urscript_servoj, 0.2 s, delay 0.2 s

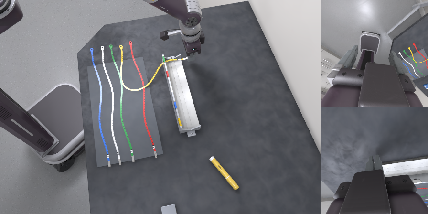R joints 43 89 9 32 1 45 -7, 476 -572 40, 7 -6 -100, -59 -81 0, 6. L joints -33 36 13 97 0 35 33, 413 -38 242, 0 0 -100, 0 -100 0, 94. Torso joints 888. Camera -40 -908 874, 31 30 -90, 67 -74 -2
servoj([0.7470, 1.5472, 0.1516, 0.5623, 0.0108, 0.7875, -0.1206]) # right
rq_move(238) # right
servoj([-0.5709, 0.6231, 0.2213, 1.6928, -0.0002, 0.6049, 0.5717]) # left
rq_move(0) # left
set_torso([0.888])

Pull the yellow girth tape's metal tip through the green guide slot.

servoj([0.7474, 1.6331, 0.0872, 0.4906, 0.0104, 0.8396, -0.1202]) # right
rq_move(255) # right
servoj([-0.5710, 0.6238, 0.2210, 1.6917, -0.0003, 0.6056, 0.5719]) # left
